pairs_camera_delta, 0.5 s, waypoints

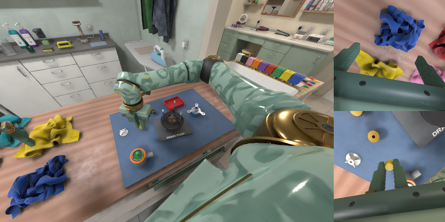R -118 65 502, 1 69 72, 97 16 -17, 16. L -461 123 311, 0 70 72, -77 46 -45, 110. Base. Head -40 46. Camera 515, 0 -70 -72

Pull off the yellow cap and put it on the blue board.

R: position x=-12 y=+61 z=+55 rotation rx=-0.1 ry=-0.4 rz=+0.4 grip=-16 | L: position x=+0 y=+0 z=+0
